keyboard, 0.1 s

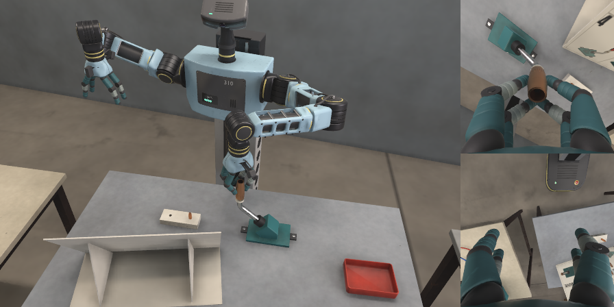R -427 646 1103, 0 100 0, 94 0 -35, 112, tips 19 -66 131, 19 66 131, -19 66 131, -19 -66 131. L 30 782 802, 0 100 0, -91 0 -42, 20, tips 19 18 130, 19 -18 131, -19 -6 127, -19 5 127. Base. Camera 972, 1 63 77, 100 -1 0

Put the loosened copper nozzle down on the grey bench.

L> a2 s4 q12 x15 index 0 -1 1 middle 0 -2 1 ring 0 2 1
